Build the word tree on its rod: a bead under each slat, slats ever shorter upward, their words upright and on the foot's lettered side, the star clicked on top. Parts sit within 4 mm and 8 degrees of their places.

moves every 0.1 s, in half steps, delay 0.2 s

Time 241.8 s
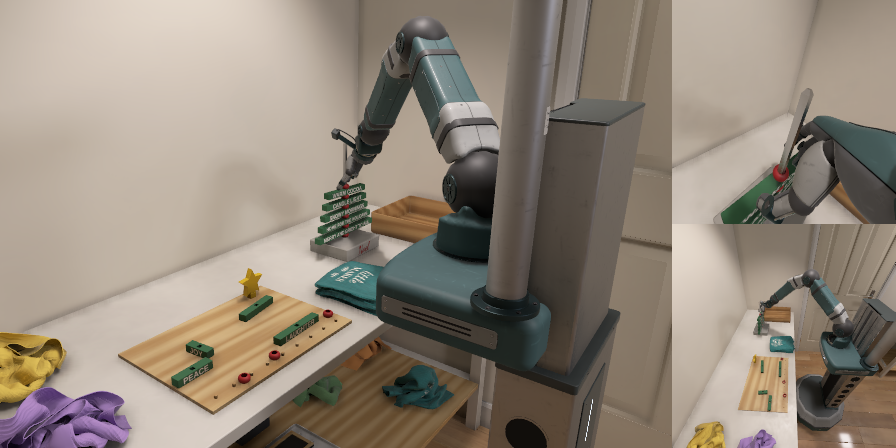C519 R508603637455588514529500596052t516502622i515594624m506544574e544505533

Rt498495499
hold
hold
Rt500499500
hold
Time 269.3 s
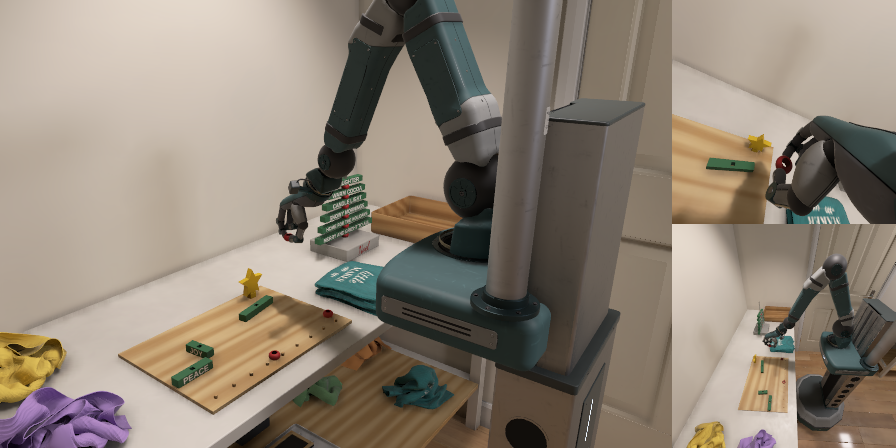C519 R477608544484598489449501586009t518529607i518563608m506544565e538481494

R537446604504520501500
R539446604502520500500
R539450604502520500500
R541452604502518500500
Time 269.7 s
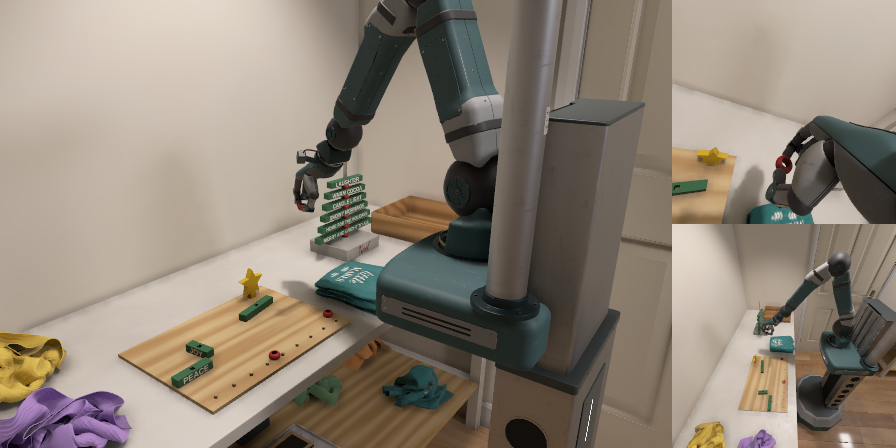C519 R483598562482598493461499592009t518529607i518563608m506544565e542480495

R541452604504518501500
R543452605504518501500
R543456605502518502500
R543460605502518502500
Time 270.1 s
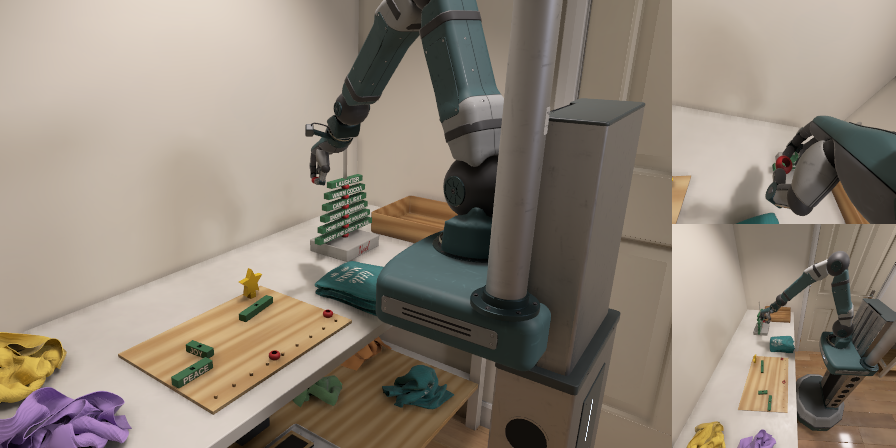C519 R491586586481598497475498597009t518529607i518563608m506544565e545481500

R543462605502518502500
R543466605500518502500
R544468607500516502500
R544472607500516502500
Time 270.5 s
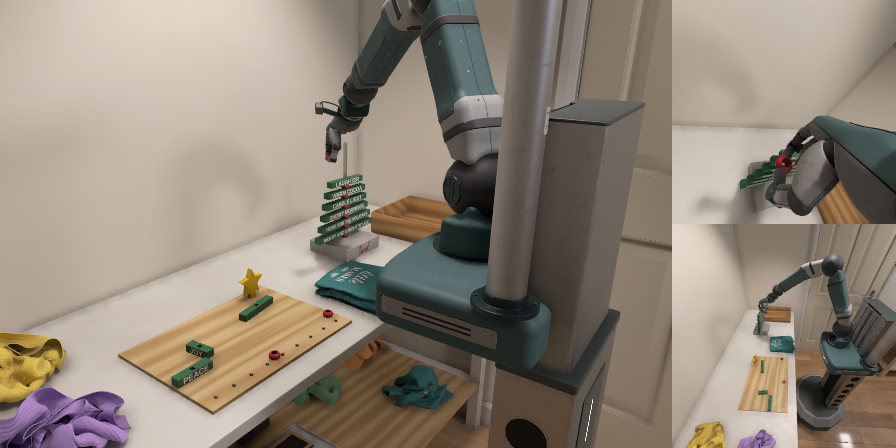C519 R500578607479598500488497599009t518529607i518563608m506544565e546485509

R541478600498516502500
R535484587497514504500
R528490566500512502500
R521496543500508502500
